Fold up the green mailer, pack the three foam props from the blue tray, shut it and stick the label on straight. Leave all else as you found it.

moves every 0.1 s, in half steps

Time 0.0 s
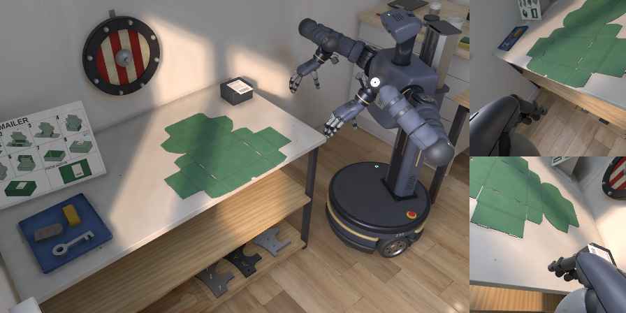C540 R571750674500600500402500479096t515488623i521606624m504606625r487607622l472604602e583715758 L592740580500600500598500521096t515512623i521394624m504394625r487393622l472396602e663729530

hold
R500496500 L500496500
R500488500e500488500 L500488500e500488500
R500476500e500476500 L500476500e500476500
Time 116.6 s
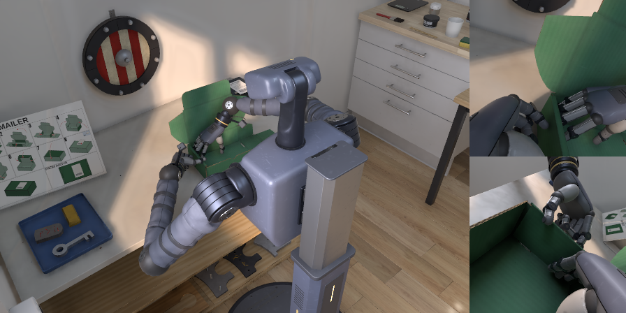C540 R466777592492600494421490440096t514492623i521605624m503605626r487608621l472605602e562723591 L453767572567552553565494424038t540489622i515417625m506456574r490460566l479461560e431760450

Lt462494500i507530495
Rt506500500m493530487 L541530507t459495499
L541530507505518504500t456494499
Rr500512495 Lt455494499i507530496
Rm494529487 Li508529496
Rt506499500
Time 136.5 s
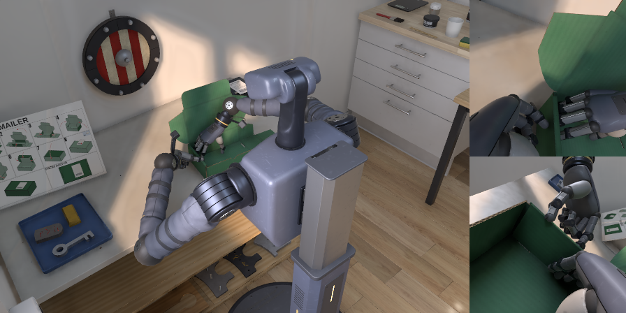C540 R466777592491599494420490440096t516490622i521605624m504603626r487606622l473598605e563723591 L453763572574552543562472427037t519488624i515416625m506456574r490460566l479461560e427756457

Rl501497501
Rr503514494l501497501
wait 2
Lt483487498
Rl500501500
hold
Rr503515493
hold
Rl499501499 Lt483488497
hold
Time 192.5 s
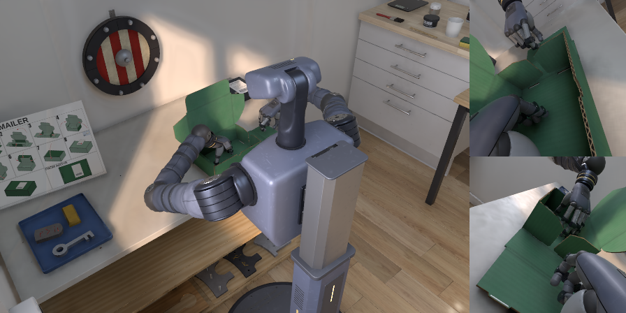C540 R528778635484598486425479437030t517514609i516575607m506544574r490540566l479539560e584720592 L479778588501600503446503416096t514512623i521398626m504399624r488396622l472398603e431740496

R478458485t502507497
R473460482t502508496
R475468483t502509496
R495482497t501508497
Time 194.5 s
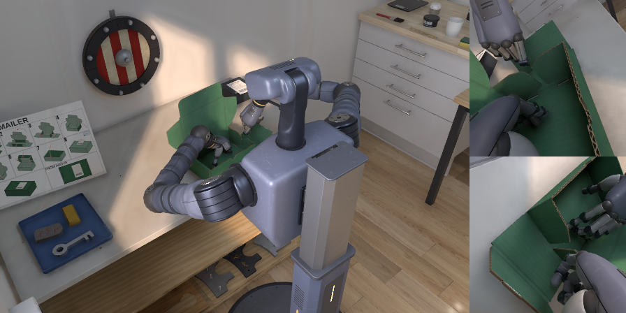C540 R510767625507586550431541440023t516521605i516575607m506544574r490540566l479539560e596709592 L478778587501600503447503415096t514514622i521398626m504404624r488396622l472398603e430740495

R471452468491504500500
R478448463469504523500t501502499e514486498
R485448457449502544500t501501500
R488454452441500558500t501500500
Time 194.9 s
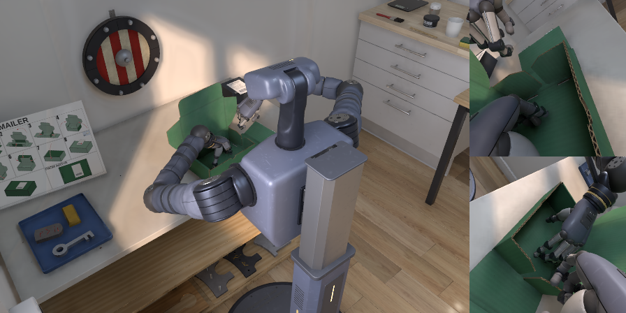C540 R505755615487596525424507435021t517524604i516575607m506544574r490540566l479539560e598707592 L478778587501600503447503415096t514514622i521398626m504404624r488396622l472398603e431740495

R489468446437500565500t500497502
R491484440445502562500t500496502
R496500436457502557500
R497518438479502534500
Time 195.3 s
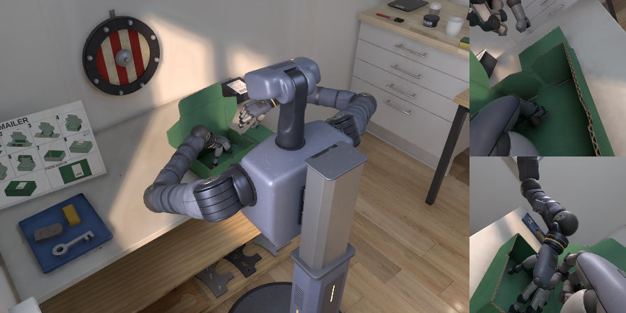C540 R502751599447585492433453443025t517520606i516575607m506544574r490540566l479539560e610716585 L478778587501600503447503415096t514514622i521398626m504405624r488396622l472398603e430740495

R493534450501504507500
R491534469506502496500e508496497
R495526488
R497514501
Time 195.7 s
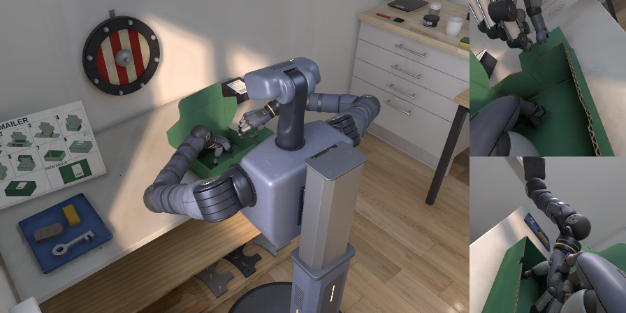C540 R501757593447585496432455442025t517520606i516575607m506544574r490540566l479539560e613717583 L478778587501600503447503415096t514514622i521398626m504405624r488396622l472398603e431740495

hold
hold
hold
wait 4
R521494553493494492500 L503502499m500493502
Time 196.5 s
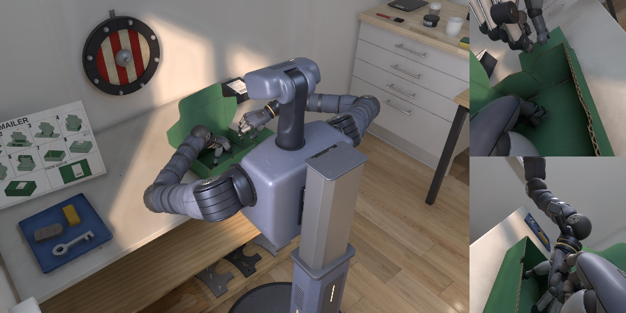C540 R502757594448585494432455442025t517520606i517575607m506544574r490540566l479539560e613718583 L478778587501600503447503415096t514513623i521398626m504404624r488396622l472398603e431740495

R542488596483488485500 L498482495e490480506
R547494605481488484500 L479482479496500500500t501498501m500495501
R546502592484490488500 L458492459497498501500m500498500
R545512585485492490500 L462508459
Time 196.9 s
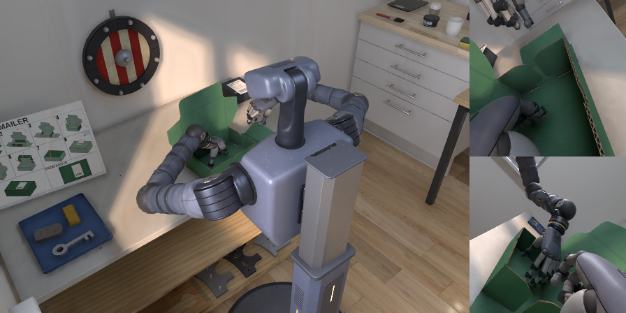C540 R513756615458588479432454443025t517520606i517575607m506544574r490540566l479539560e604718587 L472776581500600500447500415096t515509624i521398626m504397626r488396622l472398603e426738492

R546520583487492491500 L477520475500498500500
R544526575488492492500 L492524494
R536526562492494494500 L498524499
R528520547494496495500 L499530497
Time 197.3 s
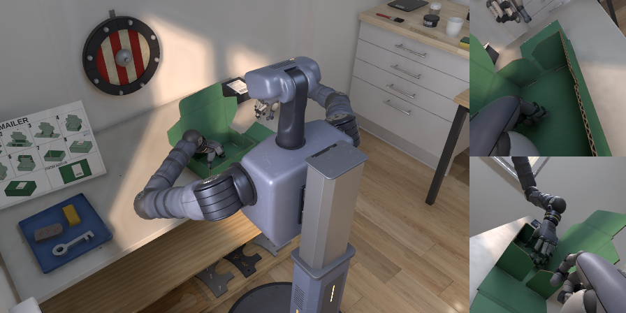C540 R522761630462588470433452443025t517520606i516575607m506544574r490540566l479539560e588719592 L471778580501600503448503415096t515510624i521398626m504397625r488396622l472398603e424739487

R515512525 L497530496
L496528498493500501500
hold
hold
Li500498499
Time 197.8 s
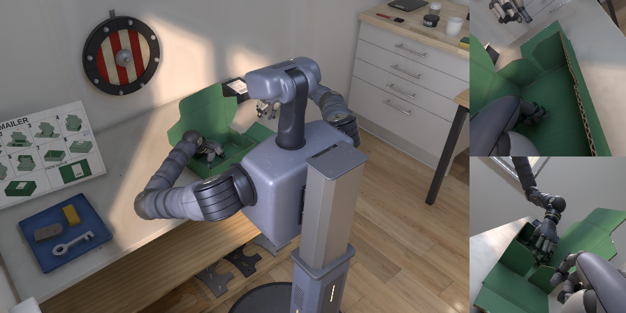C540 R523761631464588469433452443025t517520606i517575607m506544574r490540566l479539560e583718593 L471778580501600503448503415096t515511623i521398626m504397624r488396622l472398603e424739487

hold
R496502503 Lt501498501i500497499m499498502
hold
Lt501497501i500496499
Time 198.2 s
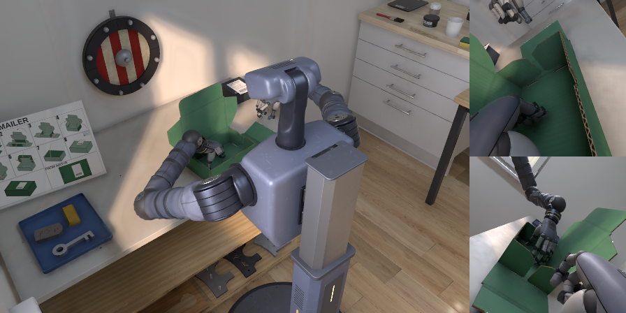C540 R523761631464588469433452443025t517520606i516575607m506544574r490540566l479539560e583718593 L471778580501600503448503415096t515510624i521398625m504397625r488396622l472398603e424739487

Li500498500
hold
R498504504
R497524501504500500500 Lm499497501
R497552501512502503500e517514493
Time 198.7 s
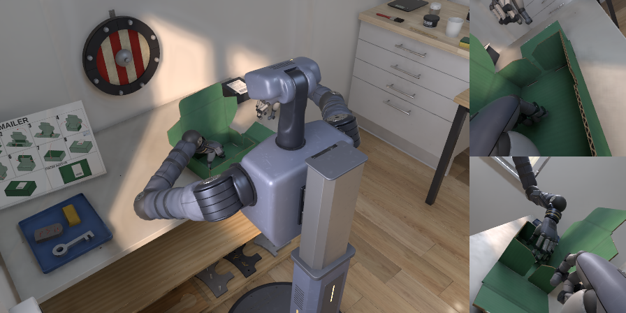C540 R522763631464588471433453442025t517520606i516575607m506544574r490540566l479539560e583719593 L471778580501600503448503415096t515510624i521398625m504397625r488396622l472398603e424740487

R499566502516504503500e525518490
R500568500518504504500e526522488
R482550491515502501500e523516489
R460522481509502495500 Lt502497501
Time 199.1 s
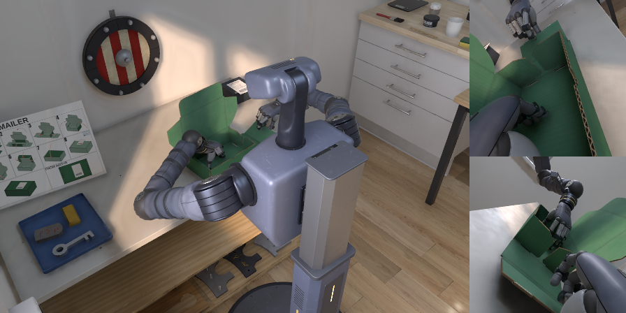C540 R521776630461590483433459438025t517520606i516575607m506544574r490540566l479539560e588723590 L471778580501600503448503415096t515510624i521398625m504397625r488396622l472398603e424739487

R453496482514502489500
R454482489527502482500
R458482491540502473500 Lm499497501
R458492486553502470500t499500500
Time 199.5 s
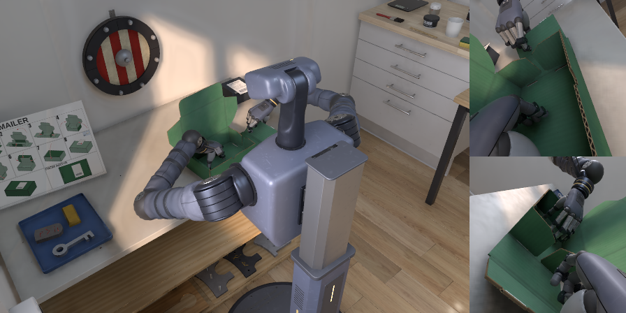C540 R512774627474597502427482434025t517519606i516575607m506544574r490540566l479539560e593719591 L471778580501600503448503415096t515510624i521398625m504397625r488396622l472398603e424739487

R460496481558500468500
R463496475556498467500e499458511 Lm499496501
R465486472549498468500
R466474470536498471500
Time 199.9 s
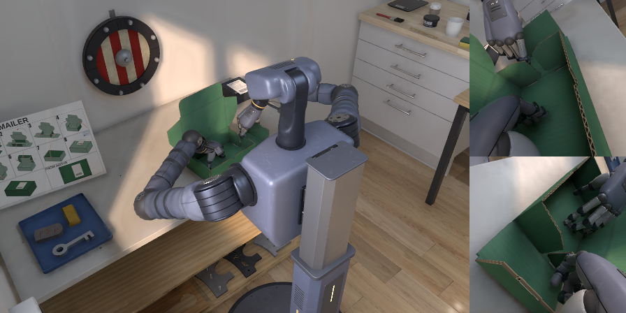C540 R505771623497591542429528435026t516519607i517575607m506544574r490540566l479539560e593710593 L471778580501600503448503415096t515510624i521398625m504397625r488396622l472398603e424739487

R468462471519500480500
R470452470500502491500
R476448464477502511500 Lm498496501
R481448457457502533500 Lt501497501
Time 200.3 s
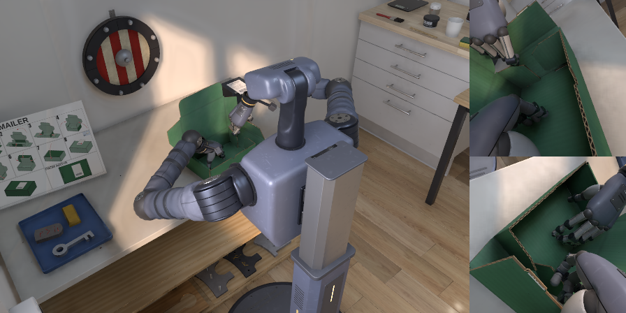C540 R499760615502590543430532436026t516519607i517575607m506544574r490540566l479539560e589706594 L471778580501600503448503415096t515510624i521398625m504397625r488396622l472398603e424739487

R485456453443500548500
R488464447437500556500e555534478
R492478443442500559500t501501499e559546471
R496492436451502559500e560552465
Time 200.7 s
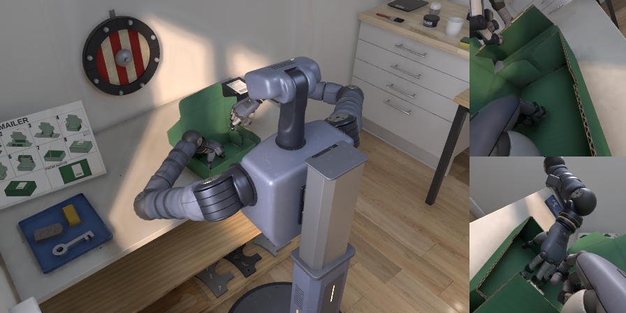C540 R496752601464593503429475435025t516519606i516575607m506544574r490540566l479539560e601713590 L471778580501600503448503415096t515509624i521398625m504397625r488396622l472398603e424739487

R498510437469502541500
R496528445489502517500t502500500
R491532460500502504500
R492526480503500499500
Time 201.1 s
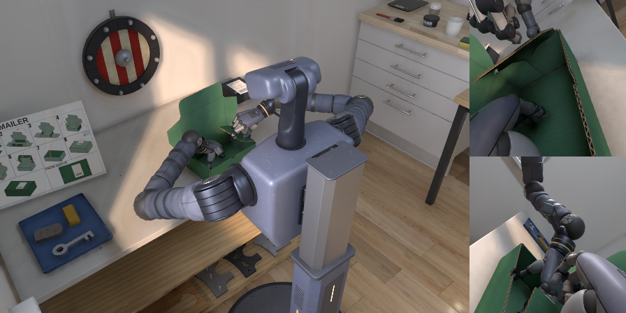C540 R494754588447585494434454440025t517520606i516575607m506544574r490540566l479539560e608719585 L471778580501600503448503415096t515509624i521398625m504397625r488396622l472398603e424739487

R496518494501500498500 Lm499496501
R496514498
R497512501 Lt502498501
hold
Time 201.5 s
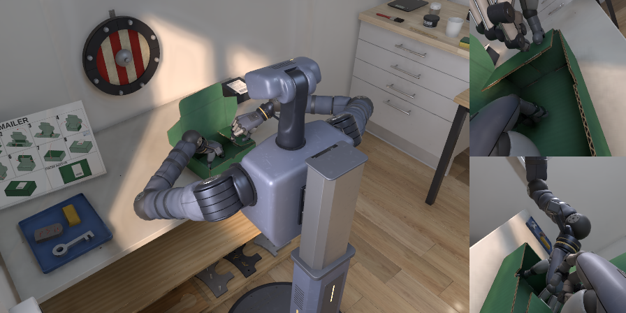C540 R494756587448585495434456440025t516520606i516575607m506544574r490540566l479539560e608720585 L471778580501600503448503415096t515509624i521398625m504397626r488396622l472398603e424739487

Rt502499501
Lm499495500
Lt502499500i500497499m499494500r500498500l500499500
L491492500496506507500t502501500i500496499m499492500r500497500l500498499
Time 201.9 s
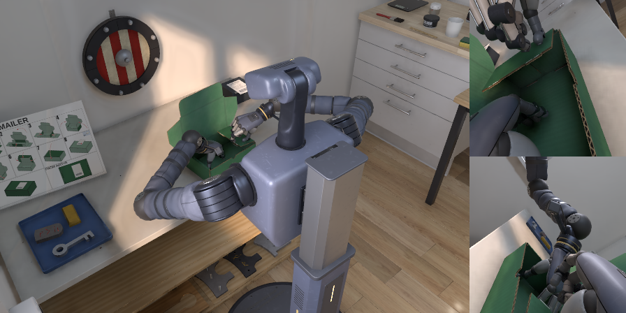C540 R494756587448585495434456440025t516519606i516575607m506544574r490540566l479539560e608720585 L471778580501600503448503415096t515509624i521398625m504396625r488396622l472397603e424739487

L479440501503516517500t502502500m499491500
Rt503499500 L478390509506524514500t500503499m500498499
L486374511504530506500m501503500
L516406530501526503500t498502500m501505500
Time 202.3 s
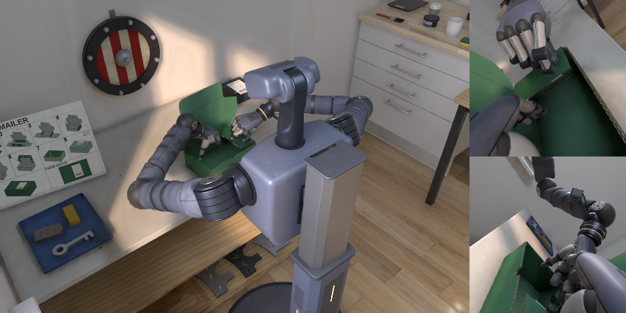C540 R493757587448585495434456440025t518520606i516575607m506544574r490540566l479539560e608720585 L467759581493600507434500425096t516511623i521394624m503390625r488393622l472396603e420729492

L548454557500518500500t499501500
L560500560500512500500t499500500
L551530547
R505492504501502498500 L531534528500502500500
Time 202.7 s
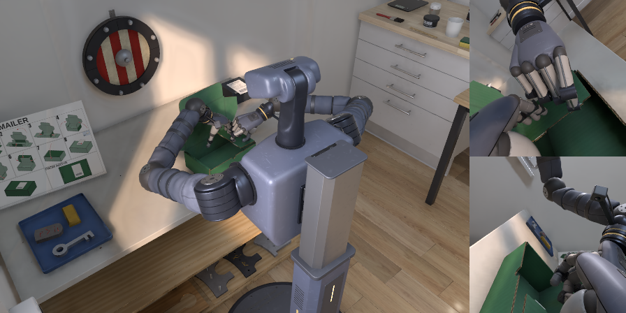C540 R494757587448585494434456440025t518520606i516575607m506544574r490540566l479539560e608720585 L477756592493600507427500432096t515512623i521394624m504394625r488393622l472396603e429726504

R509474509503506495500t502498500 L514524513
R529474536494504484500t500499500 L507516504
R555490574484500470500t497499500i499502500e492474512
R562502588472508462500t496498500e484476514
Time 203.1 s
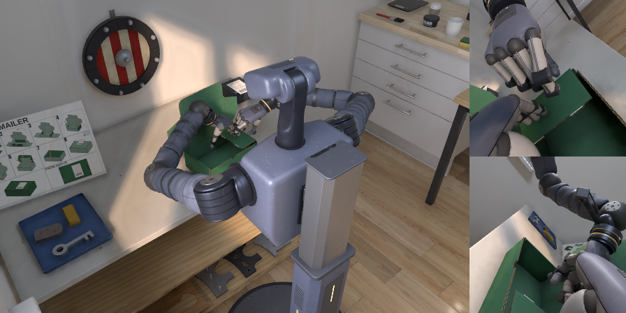C540 R501753596459591491427462443026t519518606i516575607m506544574r490540566l479539560e609715586 L479758594494599508426501432096t515512623i521394624m503393625r488393622l472396603e431727506

R553508579467518459500e480480514
R535510560461534457500i500501500e480482513
R519512543458552453500
R511516532457562452500
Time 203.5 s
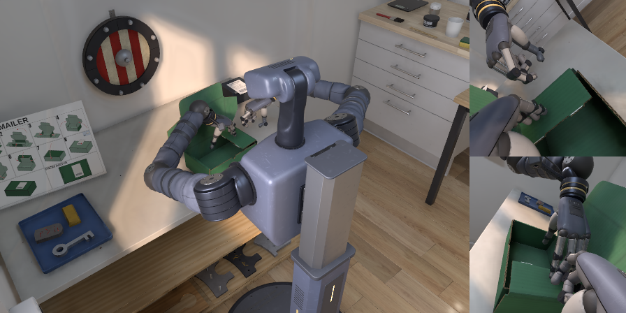C540 R510755609485594470406477474029t516517607i516577608m506544574r490540566l479539560e605711589 L479759594494599508426501432096t515512623i521394624m504393625r488393622l472396603e431727506

R507516528455566451500
R504516524454566457500
R502518519455568465500
R499520511456570476500e519490494 Lm501502501
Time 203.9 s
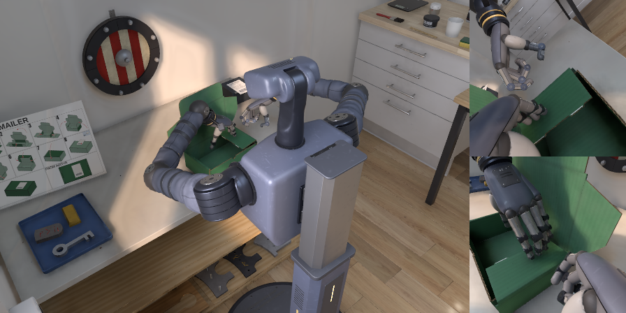C540 R512759613492582443404509527029t516517607i516577608m506544574r490540566l479539560e603709590 L479759594494599508426501432096t515512623i521394624m504393625r488393622l472396603e431727506

R494520504459574489500
R490520497462578499500
R488520492465578507500
R488520488470572512500
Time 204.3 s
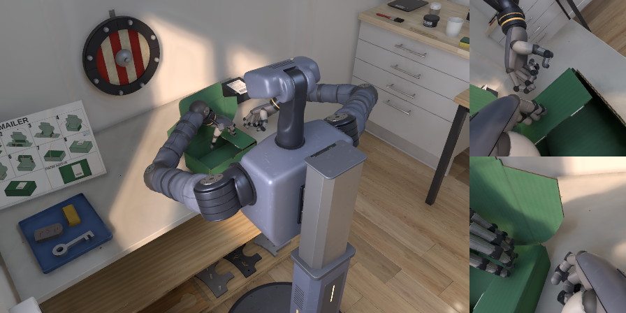C540 R509762613457563436433526570029t516517607i516577608m506544574r490540566l479539560e612708586 L479759594494600508427500432096t515512623i521394624m504393626r488393622l472396603e431727505

R488518488475564510500e532484485
R487516489476556508500e516476494
R469508476484536506500 L495510496m500501500
R450500458494514504500 L490522493
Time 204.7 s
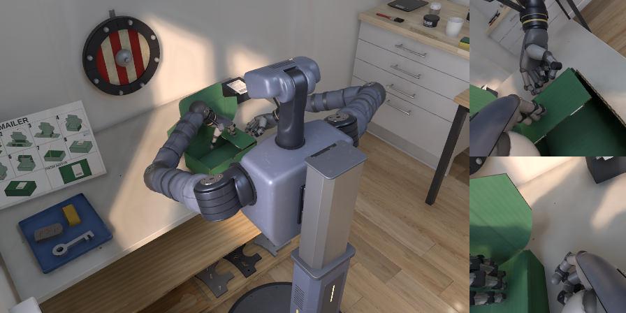C540 R504765609430550449463536586029t516517607i516577608m506544574r490540566l479539560e616705584 L479759594493599508427500432096t515512623i521394624m504394626r488393622l472396603e431727505

R457496466 L488548492504500495500
R479496483 L490570493512500488500
Rt501499500 L500570500511500487500m500499500e500544469
R496498498 L513552511508500493500i501500500m500499500
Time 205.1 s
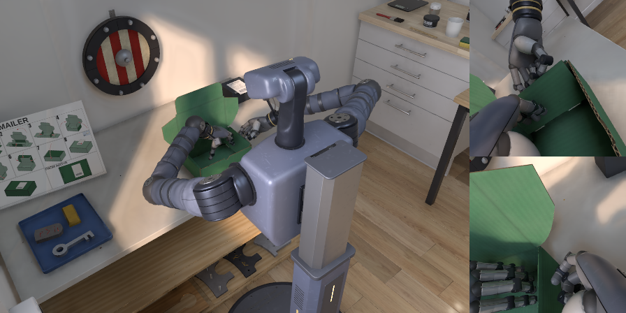C540 R498764604429549449463536586029t515517606i516577608m506544574r490540566l479539560e613704586 L478772593500599514427510432096t515512623i520395625m504395626r488393622l472396603e430736499

L519532516504500495500
Rt502499500 L522520515i501496499
L514510511i502494498m500498499
Rt502499501
